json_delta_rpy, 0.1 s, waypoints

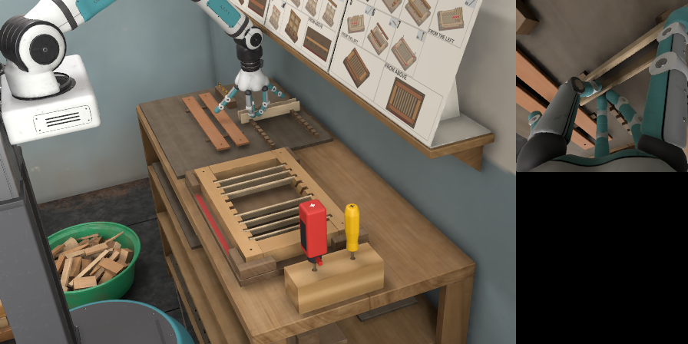R 651 266 52, 2 9 -100, 1 -100 -9, 13, tips 0 -15 147, 109 -35 133, 9 12 146, -8 12 147, -112 -37 130. Base. Camera 105 -1463 882, 26 83 -50, 94 -34 -8

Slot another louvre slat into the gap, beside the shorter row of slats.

{"arm": {"position": {"x": 0.0, "y": 0.0, "z": -2.4}, "rotation": {"roll": 0.3, "pitch": 0.2, "yaw": 0.0}, "thumb": {"thumb_x": 0.0, "thumb_y": 1.1, "thumb_z": -1.1}, "index": {"index_x": 3.6, "index_y": -1.1, "index_z": -3.7}, "middle": {"middle_x": 0.1, "middle_y": 0.1, "middle_z": 0.0}, "ring": {"ring_x": 0.1, "ring_y": 0.0, "ring_z": 0.0}, "little": {"little_x": -1.6, "little_y": 0.1, "little_z": -1.7}}, "base": {"forward": -0.1, "left": 0.6, "turn_left": 0.0}}
